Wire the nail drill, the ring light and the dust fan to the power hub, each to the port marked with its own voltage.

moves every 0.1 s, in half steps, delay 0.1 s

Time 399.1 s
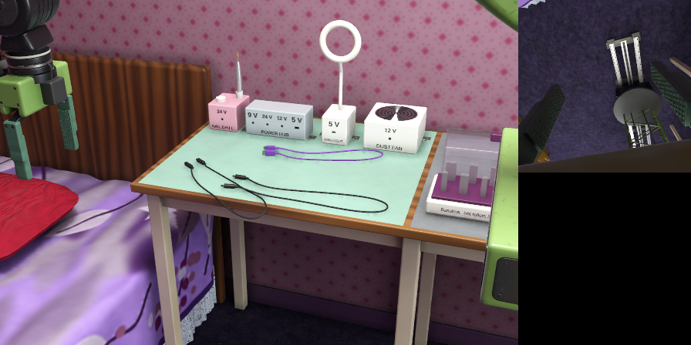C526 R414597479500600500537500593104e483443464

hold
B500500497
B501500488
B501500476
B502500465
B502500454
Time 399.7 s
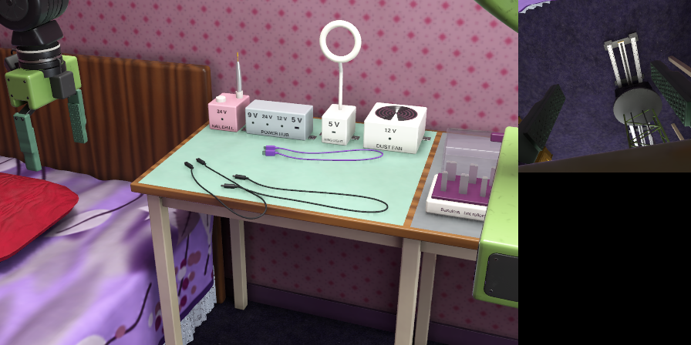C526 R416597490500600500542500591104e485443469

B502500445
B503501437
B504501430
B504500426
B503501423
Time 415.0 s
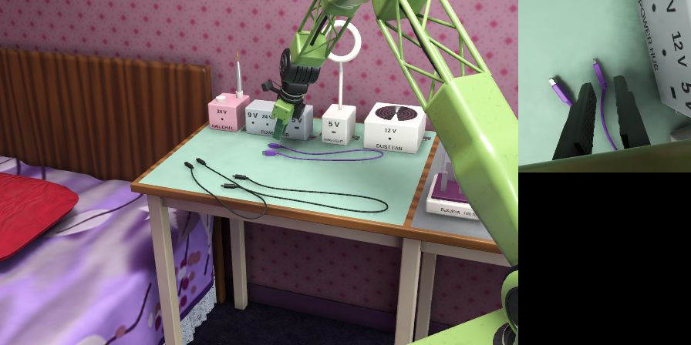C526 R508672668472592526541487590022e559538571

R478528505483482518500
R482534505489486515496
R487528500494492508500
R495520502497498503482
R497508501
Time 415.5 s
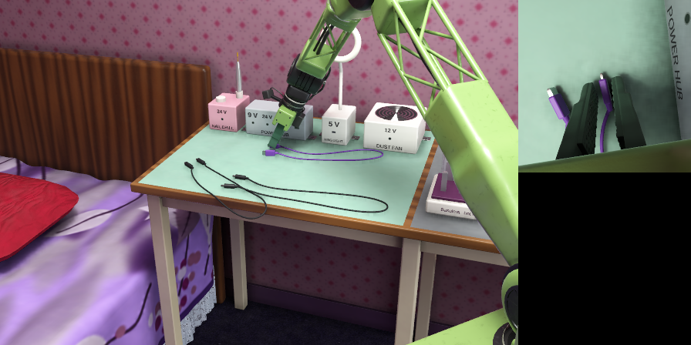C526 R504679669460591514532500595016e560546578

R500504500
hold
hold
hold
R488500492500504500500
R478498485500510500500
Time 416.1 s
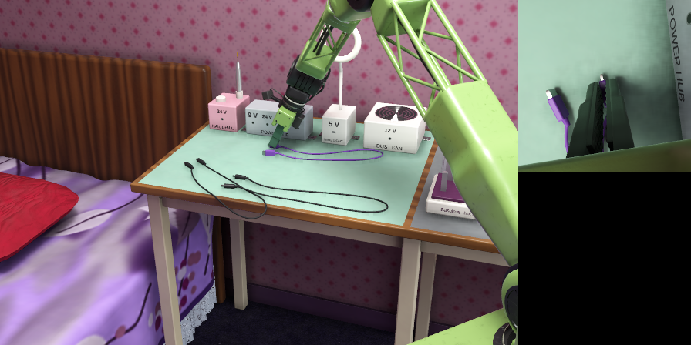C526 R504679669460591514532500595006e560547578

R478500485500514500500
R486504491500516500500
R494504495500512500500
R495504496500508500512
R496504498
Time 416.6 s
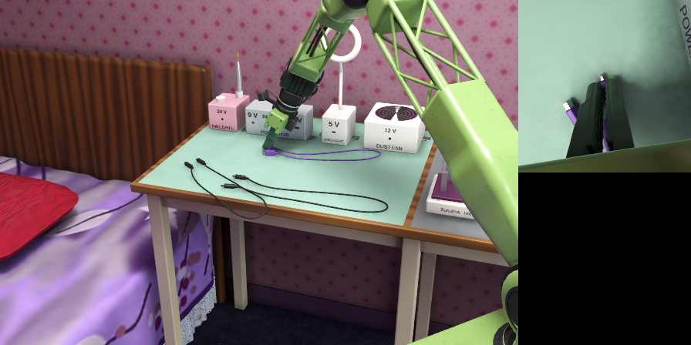C526 R500679667462591518543500590006e557545575

hold
hold
R500496500500500500512
R503478497499500502500
R510460493497500503512
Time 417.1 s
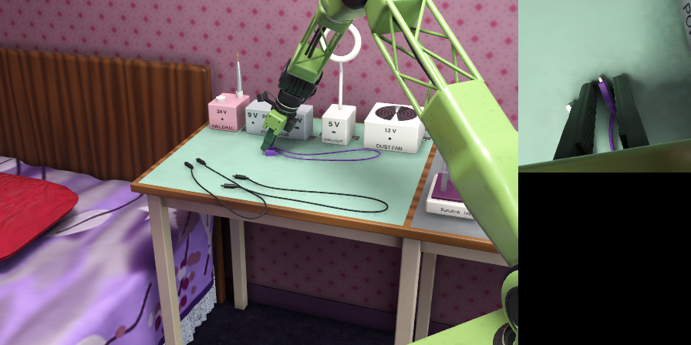C526 R499680666462591518544500590026e556545575

R518452489494500504500
R523460489491500505500
R520470490491500505500
R514482493
R503494497
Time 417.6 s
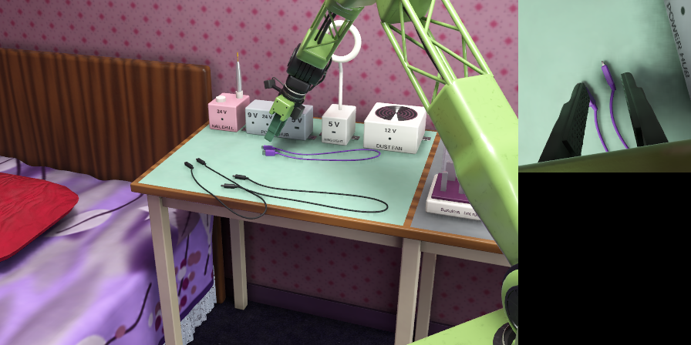C526 R504669664459590513544507590038e562538572

R500498500498500499503
hold
R500502500
hold
hold
hold
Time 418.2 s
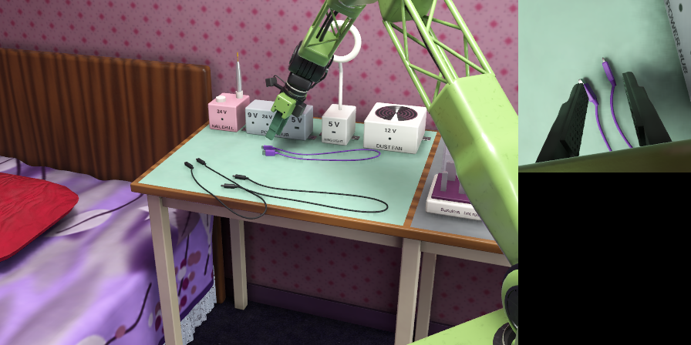C526 R504668664459590512544508590041e562538572

R495508502492492503492
R489518506486486507482
R487530509481482509500
R484528506478480510484
R489530506484486506500
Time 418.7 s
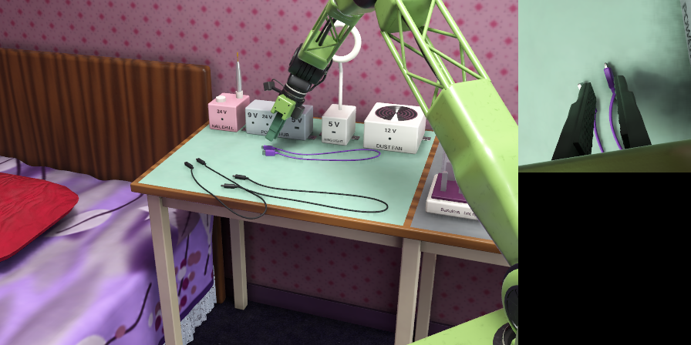C526 R501673665454588495531522592017e562549580

R492528503492492503500
R494516499497496503500
R495514502
R497506501
hold
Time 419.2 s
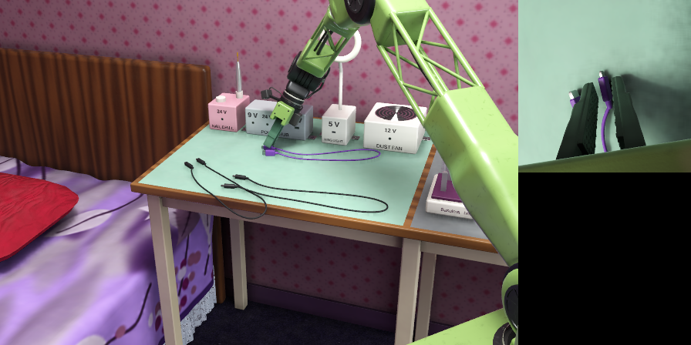C526 R500678665452587490527526593017e561555584

R500502500500500500482
R500500500
hold
hold
hold
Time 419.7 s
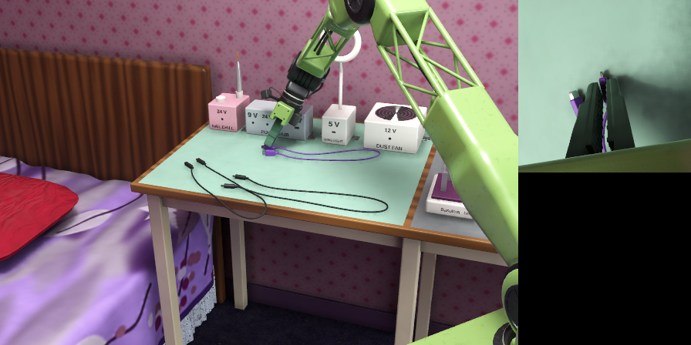C526 R500678665452587490527526593007e561555584

hold
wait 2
R503484503510510493500
R507470508519522487500
R518458508529530480500
R531466510532536473500
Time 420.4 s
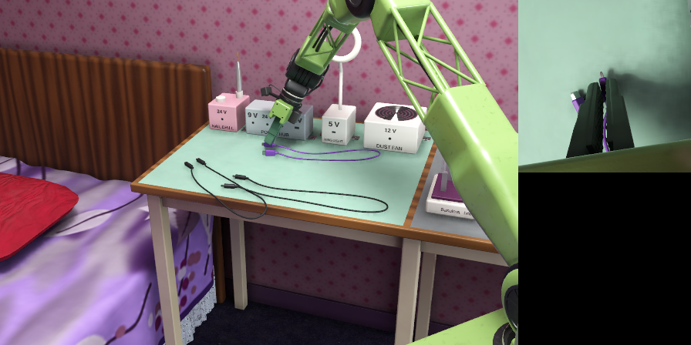C526 R501674666458590503538515591006e560545577

R531470505530534474500
R528480502525526479500
R530490503520522481500
R524490500515520483500
R522490499514518484500
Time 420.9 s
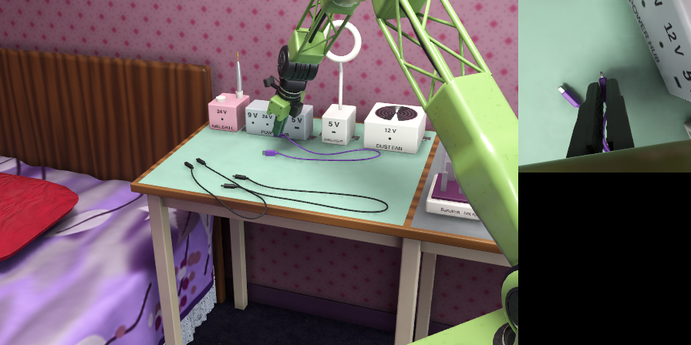C526 R509668668479593531560487579006e557535567

R522496499512516484500
R520494500511514485500
R522496499510516483500
R525494498510518483500
R528494497512520479500
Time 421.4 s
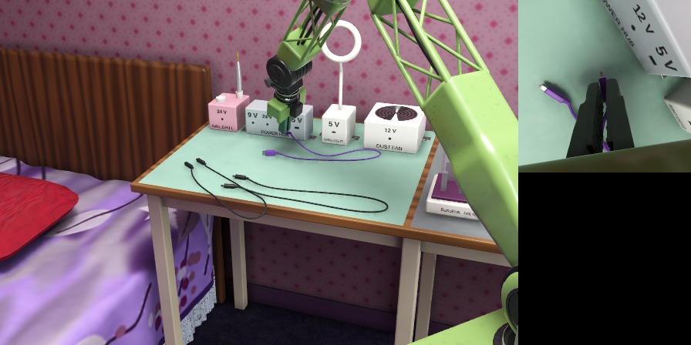C526 R515667667500590543568468566006e552532562

R534494498514524475500
R537494497515528472500
R545492494516536466500
R552490489519542460500
R557490487518544456500
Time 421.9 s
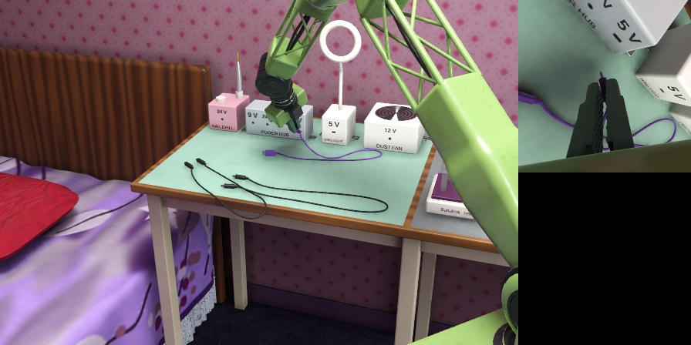C526 R525665666534580550571443542006e544536561

R558488485516544452500
R555484481512546450500
R554482479508546451500
R549484479505546452500
R546486482502546453500
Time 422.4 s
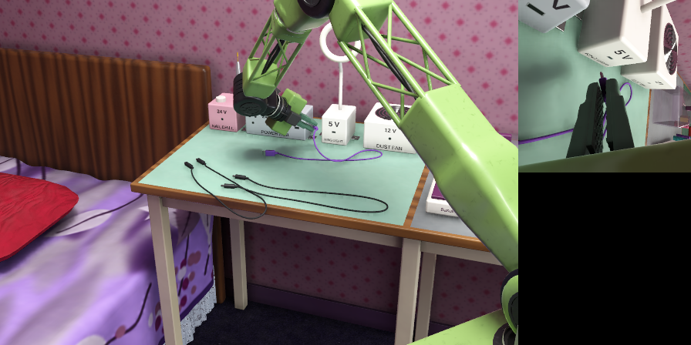C526 R540660661580549535550414508006e533552569

R536492490500542458500
R526500497498534466500
R515504500498524477500
R509506504497514488500
R505502503498508495500
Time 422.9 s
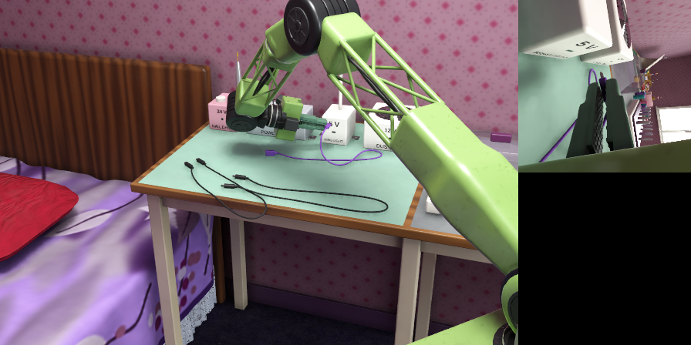C526 R547659660597523509524403497006e531569579

R502502501
hold
hold
R504518506498500499500
R508532512497500497500
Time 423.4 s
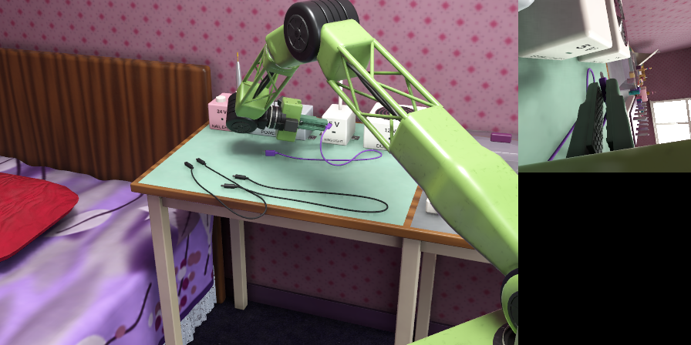C526 R547659661598521506521402497006e531573581

R509540518
R509534518499500497500
R509524519498500499500
R509512519
R508504517
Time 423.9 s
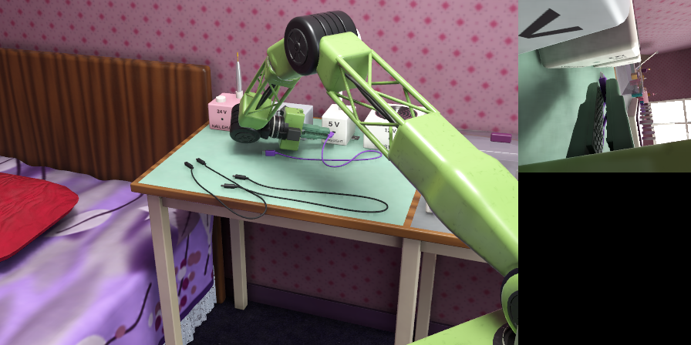C526 R550668665598519505519402499006e531582586

R505502513
R504500506
R503500503500500500500
hold
R500500504
